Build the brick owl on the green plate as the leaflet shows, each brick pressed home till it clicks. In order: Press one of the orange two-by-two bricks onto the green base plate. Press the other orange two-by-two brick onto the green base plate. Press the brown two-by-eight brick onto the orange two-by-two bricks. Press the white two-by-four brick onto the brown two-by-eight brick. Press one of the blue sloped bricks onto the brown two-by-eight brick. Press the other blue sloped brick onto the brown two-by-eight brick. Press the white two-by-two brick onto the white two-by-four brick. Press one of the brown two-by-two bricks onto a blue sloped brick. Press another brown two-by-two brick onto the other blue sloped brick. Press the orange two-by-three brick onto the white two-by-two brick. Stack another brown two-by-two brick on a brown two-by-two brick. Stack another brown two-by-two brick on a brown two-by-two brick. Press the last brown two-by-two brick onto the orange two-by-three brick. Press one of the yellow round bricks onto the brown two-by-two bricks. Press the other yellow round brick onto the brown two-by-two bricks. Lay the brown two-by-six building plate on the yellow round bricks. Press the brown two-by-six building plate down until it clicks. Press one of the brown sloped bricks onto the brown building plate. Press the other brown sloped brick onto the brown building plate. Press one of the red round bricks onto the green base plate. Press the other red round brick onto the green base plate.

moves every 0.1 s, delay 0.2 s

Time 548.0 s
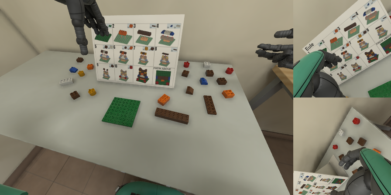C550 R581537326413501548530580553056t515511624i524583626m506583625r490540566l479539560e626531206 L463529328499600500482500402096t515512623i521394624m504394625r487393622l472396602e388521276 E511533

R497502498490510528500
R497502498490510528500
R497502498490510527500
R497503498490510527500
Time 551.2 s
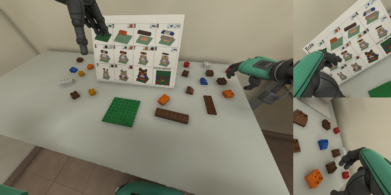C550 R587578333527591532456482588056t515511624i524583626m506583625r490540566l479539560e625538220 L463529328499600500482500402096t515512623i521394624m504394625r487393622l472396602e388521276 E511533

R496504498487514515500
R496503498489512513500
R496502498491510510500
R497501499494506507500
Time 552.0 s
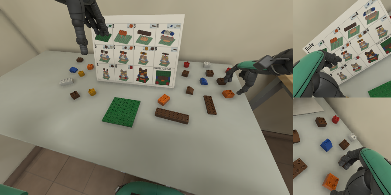C550 R584581330500600500488500599056t515511624i524583626m506583625r490540566l479539560e623541229 L463529328499600500482500402096t515512623i521394624m504394625r487393622l472396602e388521276 E511533

R500515499
R500517499500501499500t500505500i500495500m500495500
R500516499500501499500t500504500i500495500m500495500
R500512500t500504500i500494500m500495500
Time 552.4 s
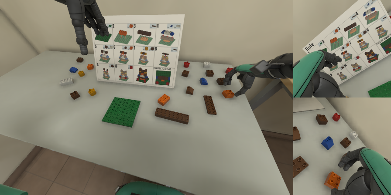C550 R584586330500600500489500599048t515515624i523578626m506578625r490540566l479539560e623541229 L463529328499600500482500402096t515512623i521394624m504394625r487393622l472396602e388521276 E511533

R500509499t500504500i500494500m500495500
R500505499t500504500i500494500m500495500
R500502500t500504500i500494500m500495500
Rt500504500i500494500m500495500
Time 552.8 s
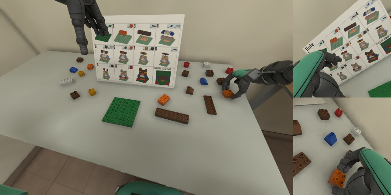C550 R584590330500600500490500599038t515520624i523572626m506573625r490540566l479539560e623543229 L463529328499600500482500402096t515512623i521394624m504394625r487393622l472396602e388521276 E511533

R500500500t500504500i500494500m500495500
Rt499500500i500499500m500495500
R500499499t500507499i500495499m500497499
R498495498t502523494i499489496m500491496r500500498l500500498
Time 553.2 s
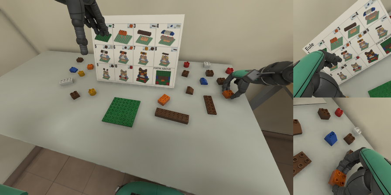C550 R584591330500600500490500599029t515522625i524566626m506567626r490540566l479539560e623543229 L463529328499600500482500402096t515512623i521394624m504394625r487393622l472396602e388521276 E511533

R495490497t504536487i498482494m500486493r500500497l500500497
R487488494500501500500t504538484i497481493m499484492r500500497
R478488489500502500500t504539484i496480493m499482492r500500497l501500497
R468488485500503500500r500500497
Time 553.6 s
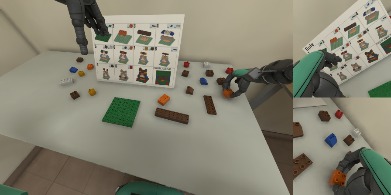C550 R583589329500600500490500599026t515524624i524565626m507565625r490540564l479539558e623542228 L463529328499600500482500402096t515512623i521394624m504394625r487393622l472396602e388521276 E511533

R462488482500504500500i497479492r500500497l501501498
R457488480500504500500r500500497l500500498
R453488479499504500500
R450489480499504501500r500501498l500500498e491503525
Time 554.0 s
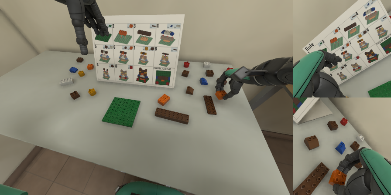C550 R568583322501600500495500600025t515525624i523565626m507566625r490540560l479540554e622542230 L463529328499600500482500402096t515512623i521394624m504394625r487393622l472396602e388521276 E511533

R449491481500504501500e487503531
R448493483500504500500e481506537
R447495485499505500500t505537484r500501498l500501499e475508543
R446496488500505500500e468508546
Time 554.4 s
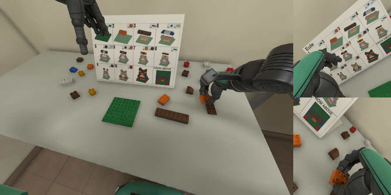C550 R550579315500600500501500600025t515525624i524565626m507566625r490540558l479540552e619544240 L463529328499600500482500402096t515512623i521394624m504394625r487393622l472396602e388521276 E511533

R446499490500504500500e462508546
R445500494500504500500r499502499l500501499e456506545
R445501496499504500500e451505542
R445502498499504501500e449501537
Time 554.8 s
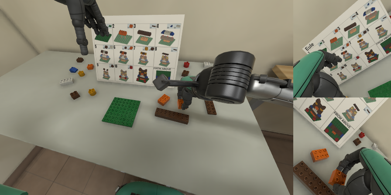C550 R524578309500600500508500600025t515525624i524565626m507566625r490541556l478541551e605547259 L463529328499600500482500402096t515512623i521394624m504394625r487393622l472396602e388521276 E511533

R445503501500505501500e449488533
R445504503500505500500e449474529
R446504505500504500500e449469524
R448505506501504500500e450480517
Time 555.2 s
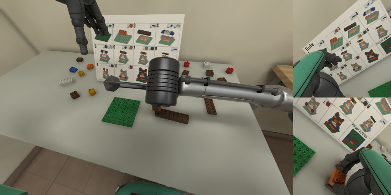C550 R504579308500600499515501599025t515525624i524565626m507566625r490543556l478541551e584546275 L463529328499600500482500402096t515512623i521394624m504394625r487393622l472396602e388521276 E511533

R452506507501504501500e451494511
R459505506500503501500e458496506
R467506505500502501500e467491503
R478507504e478492501
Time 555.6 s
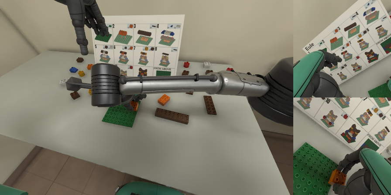C550 R479582311500600500522500598025t515525624i524565626m507566625r490543556l478541551e562538283 L463529328499600500482500402096t515512623i521394624m504394625r487393622l472396602e388521276 E511533

R488508502501501501500
R496506500
R499502500500500500500
hold
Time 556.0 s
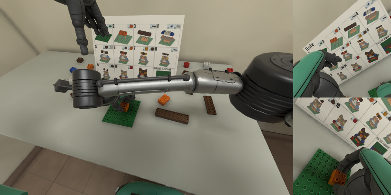C550 R471585313500600500524500597025t515525624i524565626m507566625r490543556l478541551e551536284 L463529328499600500482500402096t515512623i521394624m504394625r487393622l472396602e388521276 E511533

hold
hold
hold
R502505499500501500500
R503509498501501500500
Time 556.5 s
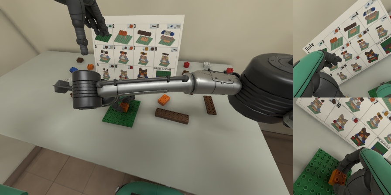C550 R471585313500600500523500597025t515525624i524565626m507566625r490543556l478541551e551536284 L463529328499600500482500402096t515512623i521394624m504394625r487393622l472396602e388521276 E511533

R503508499501501500500
R501504500
R501502499
R501501497
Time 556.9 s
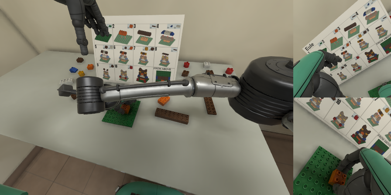C550 R472588312500600501525499597025t515525624i524565626m507566625r490543556l478541551e551537284 L463529328499600500482500402096t515512623i521394624m504394625r487393622l472396602e388521276 E511533

R499501498
R497501500
R499501502
R501501503
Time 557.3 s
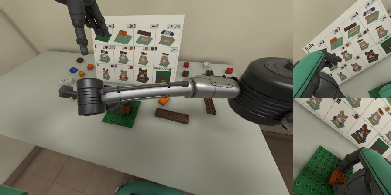C550 R471588312500600501525499597025t515525624i524565626m507566625r490543556l478541551e551538284 L463529328499600500482500402096t515512623i521394624m504394625r487393622l472396602e388521276 E511533

R502506501
R501510499
R500510499
R500507499
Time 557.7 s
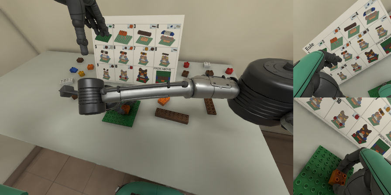C550 R471589313500600501525499597025t515525624i524565626m507565625r490543556l478541551e551538284 L463529328499600500482500402096t515512623i521394624m504394625r487393622l472396602e388521276 E511533

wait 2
R501503499t503520495i499489497m499490497
R501500499t500501500i500500501m500499500
R500499499t500499500i500501500m500501500
R500498499t500499500i499501500m500501500
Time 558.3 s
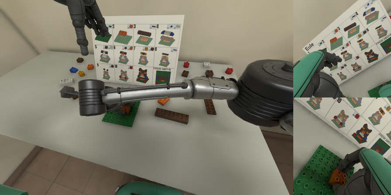C550 R471589313500600501525499597025t516525624i524565626m507566625r490543556l478541551e551539284 L463529328499600500482500402096t515512623i521394624m504394625r487393622l472396602e388521276 E511533

R501492499t500499499i500502499m500502499
R504485498t500498499i500502499m500502499e505490501
R515482492500498500500t500494500i500508500m500508500r500499504l500499503
R527483486500496500500t500490501i500513500m500513501
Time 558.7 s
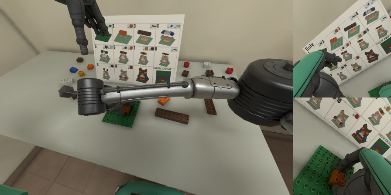C550 R472588312500600501525499597031t516522624i524568626m507568625r490543556l478541551e551538283 L463529328499600500482500402096t515512623i521394624m504394625r487393622l472396602e388521276 E511533

R540486482500495500500t500490501i500513500m500512501r500498507l501498506
R548489482499495500500m500507500l501499503e552495491
R552491486499494500500i500503500r500501503e557494485
R553491492499494500500r500500502l500500502e558495479
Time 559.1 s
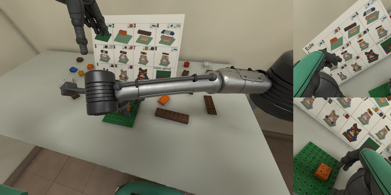C550 R482581307500600501520499598052t515513625i524580626m507580626r490541560l478540554e563535283 L463529328500600500482500402096t515512623i521394624m504394625r487393622l472396602e388521276 E511533

R553491502499494499500r500500502e558496474
R552491511499493499500t500501500e554496469
R548492518500494499500r500499501l501500502e547497468
R543492522500495500500r500499501e538498470
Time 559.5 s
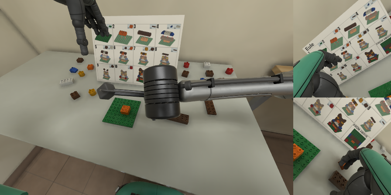C550 R502578303499600501513500599058t515510625i524583626m507583625r490541564l478539557e588533275 L463529328499600500482500402096t515512623i521394624m504394625r487393622l472396602e388521276 E511533

R536493522500495500500
R529495520500496500500
R520497516
R513499511500499499500
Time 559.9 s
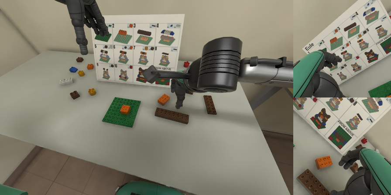C550 R523574312499600500503500600057t515511625i524583626m507583625r490540566l479539559e605532262 L463529328499600500482500402096t515512623i521394624m504394625r487393622l472396602e388521276 E511533

R507500505
hold
hold
hold
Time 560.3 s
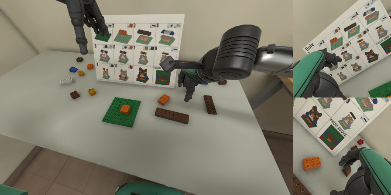C550 R529573317500600500500500600057t515511625i524583626m507583625r490540566l479539560e608532258 L463529328499600500482500402096t515512623i521394624m504394625r487393622l472396602e388520276 E511533

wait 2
B500503499
B500509498
B499516496
B499523495
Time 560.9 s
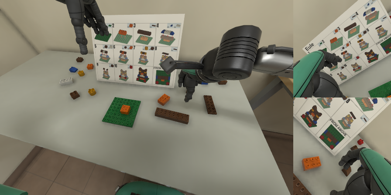C550 R529573317500600500500500600057t515511625i524583626m507583625r490540566l479539560e608532258 L463529328499600500482500402096t515512623i521394624m504394625r487393622l472396602e388520276 E511533

R498499500 B499529493
B498535492
B498540490
B498545489
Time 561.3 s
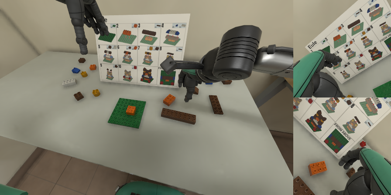C550 R529573317500600500500500600057t515511625i524583626m507583625r490540566l479539560e606532258 L463529328499600500482500402096t515512623i521394624m504394625r487393622l472396602e386520277 E511533

B498550488
B498554487
B498558486
B498561485
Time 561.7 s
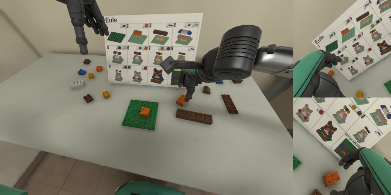C550 R529573317500600500500500600057t515511625i524583626m507583625r490540566l479539560e608532258 L463529328499600500482500402096t515512623i521394624m504394625r487393622l472396602e388521276 E511533

B498563485
B498565485
B498566484
B497566484
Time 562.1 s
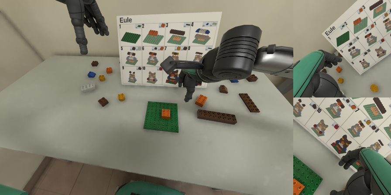C550 R529573317500600500500500600057t515511625i524583626m507583625r490540566l479539560e605532258 L463529328499600500482500402096t515512623i521394624m504394625r487393622l472396602e385521277 E511533

B497566484
B498565485
B498563485
B498561485
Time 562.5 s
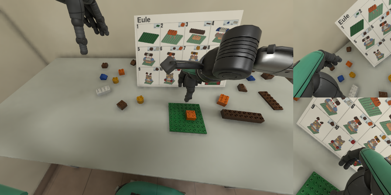C550 R529573317500600500500500600057t515511625i524583626m507583625r490540566l479539560e605532258 L463529328499600500482500402096t515512623i521394624m504394625r487393622l472396602e385520277 E511533

B498558486
B498555487
B498550488
B498545489
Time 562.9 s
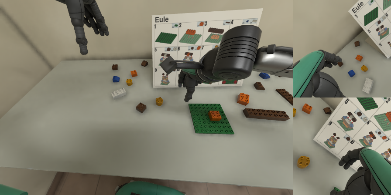C550 R529573317500600500500500600057t515511625i524583626m507583625r490540566l479539560e608532258 L463529328499600500482500402096t515512623i521394624m504394625r487393622l472396602e388521276 E511533

B498540491
B498535492
B499529493
B499523494
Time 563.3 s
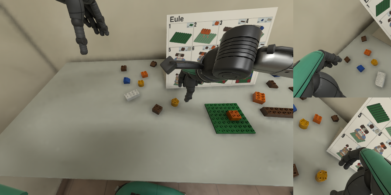C550 R529573317500600500500500600057t515511625i524583626m507583625r490540566l479539560e608532258 L463529328500600500482500402096t515512623i521394624m504394625r487393622l472396602e388521276 E511533

B499516496
B499509498
hold
hold
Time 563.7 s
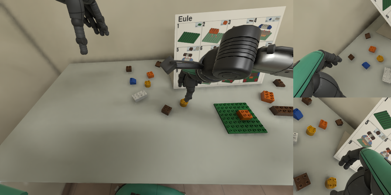C550 R530573317501600500500500600057t515511625i524583626m507583625r490540566l479539560e609532258 L463529328500600500482500402096t515512623i521394624m504394625r487393622l472396602e388520276 E511533

hold
hold
hold
R493499503500499500500 L496495500500501500500
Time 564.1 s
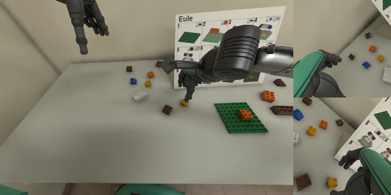C550 R529573317500600500500500600057t515511625i524583626m507583625r490540566l479539560e608532258 L463529328499600500482500402096t515512623i521394624m504394625r487393622l472396602e388521276 E511533

R486498507500498500500 L491489501500502500500
R477500512500496500500 L484484504500504500500
R469503517500495500500 L477482505500505500500
R462505524500494500500 L472480506500506499500
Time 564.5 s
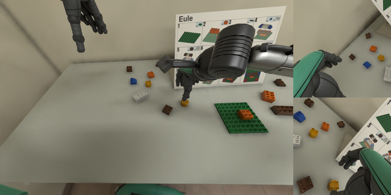C550 R527573318500600500499500600057t515511625i524583626m507583625r490540566l479539560e606532261 L462528328499600500481500402096t515512623i521394624m504394625r487393622l472396602e387520276 E511533

R460506530501493500500e466500526 L471478506500507499500
R462506536501492500500 L474480505500506500500
R467506541501491500500 L479484504501505500500
R475507546500491501500 L484489503501504500500
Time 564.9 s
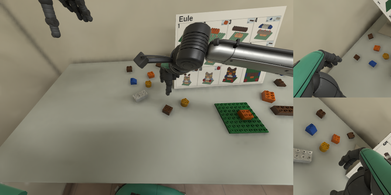C550 R512575329501600499490501599057t515511625i524583626m507583625r490540566l479539560e594533271 L450518331500600500472500404096t515512623i521394624m504394625r487393622l472396602e384520272 E511533

R483507549501492501500 L489492502500503500500
R490506550501493501500 L495496501
R496506548501493500500e472501509
R500505541502494500500 L500500500
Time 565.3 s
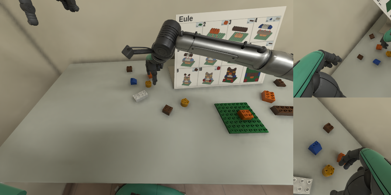C550 R500578347500600499477501597057t515511625i524583626m507583625r490540566l479539560e579535279 L443513332500600500466500406096t515512623i521394624m504394625r487393622l472396602e383520270 E511533

R501504534502496501500
R502506523501497501500
R502506514
R502504507
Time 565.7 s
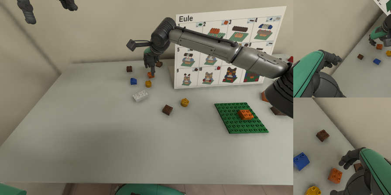C550 R498581365500600499469501595057t515511625i524583626m507583625r490540566l479539560e567536282 L443513332500600500466500406096t515512623i521394624m504394625r487393622l472396602e383520270 E511533

hold
hold
hold
hold
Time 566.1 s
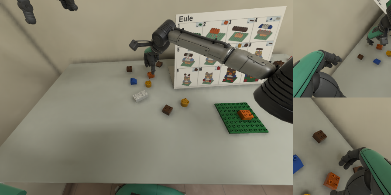C550 R499583369500600500467500595057t515511625i524583626m507583625r490540566l479539560e564537283 L443513332500600500466500406096t515512623i521394624m504394625r487393622l472396602e383520270 E511533

R500506500500498500500t500502500i500498500m500497500
R500513500t500505500i500495500m500495500
R500515500500498500500m500495500
R500513500t499504500i500495500m500495500
R500510500t499504500i500495500m500495500
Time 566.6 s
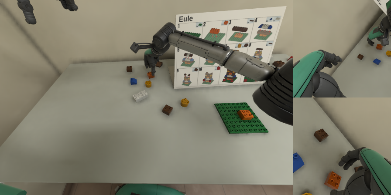C550 R499585369500600500466500594053t516513625i524581626m507580625r490540566l479539560e564538282 L443513332500600500466500406096t515512623i521394624m504394625r487393622l472396602e383520270 E511533

R500507500t500504500i500494500m500495500
R500504500t500504500i500494500m500495500
Rt500505500i500494500m500495500
Rt500505500i500494500m500495500
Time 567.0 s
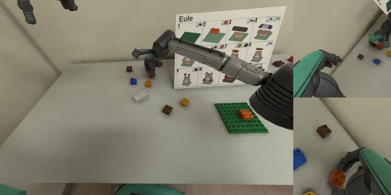C550 R499590369500600500465500594041t515518625i524574626m507574625r490540566l479539560e564541282 L443513332500600500466500406096t515512623i521394624m504394625r487393622l472396602e383520270 E511533

R500500499t500505500i500494500m500495500
Rt500505500i500494500m500494500
R500499499t500502499i500498499m500499499
R501494498500499500500t501516496i499492497m499494497r500500499l500500499
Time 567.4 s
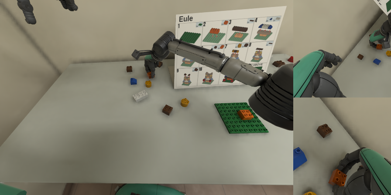C550 R499591369500600500465500594030t515523625i524567626m507568626r490540566l479539560e564541282 L443513332500600500466500406096t515512623i521394624m504394625r487393622l472396602e383520270 E511533

R503488496t503530490i498486495m499488494r500500497l500500497
R507481490t504539484i497481493m499483492e515489498
R509477482500501500500m499483493r500500497l501500497
R512476472500503500500i497481493r500500497
